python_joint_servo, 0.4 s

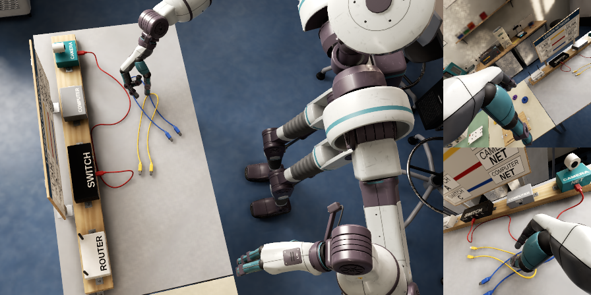R joints 49 56 -50 102 81 -46 56, 645 -180 80, -24 77 -59, 91 -4 -42, 10, tips 21 37 153, 23 79 155, 9 55 93. L joints 1 69 68 129 88 -108 21, 373 535 527, 0 0 -100, -100 0 0, 119, tips 21 14 152, 30 -130 154, 6 -130 154. Torso joints 523. Base. Camera 662 674 1711, -16 -35 -92, -98 13 12
right.servo_j([0.850, 0.979, -0.866, 1.781, 1.421, -0.797, 0.975])
right.gripper.move(0.010)
right.move_thumb(0.021, 0.037, 0.153)
right.move_index(0.023, 0.079, 0.155)
right.move_middle(0.009, 0.055, 0.093)
left.servo_j([0.009, 1.203, 1.186, 2.256, 1.544, -1.882, 0.360])
left.gripper.move(0.119)
left.move_thumb(0.021, 0.014, 0.152)
left.move_index(0.030, -0.130, 0.154)
left.move_middle(0.006, -0.130, 0.154)
torso.move(0.523)
base.move(0.000, 0.000, 0.000)

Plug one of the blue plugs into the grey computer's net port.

right.servo_j([0.884, 0.929, -0.970, 1.922, 1.145, -0.773, 0.817])
right.move_thumb(0.022, 0.037, 0.153)
right.move_index(0.023, 0.080, 0.155)
right.move_middle(0.008, 0.054, 0.092)
left.servo_j([0.008, 1.202, 1.185, 2.256, 1.543, -1.881, 0.359])
